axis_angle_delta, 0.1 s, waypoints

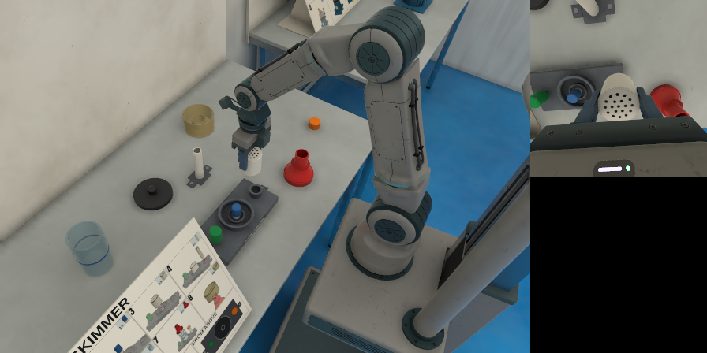R 451 -75 899, 1 0 -100, -13 -99 0, 57. Base. Camera 136 618 1739, 23 -60 -77, -90 -42 6

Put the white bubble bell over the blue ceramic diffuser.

position: -0.1 3.1 0.6; rotation: 0.89 0.45 0.09 0.3; gripper: 4.7
base: 0.0 0.0 0.0
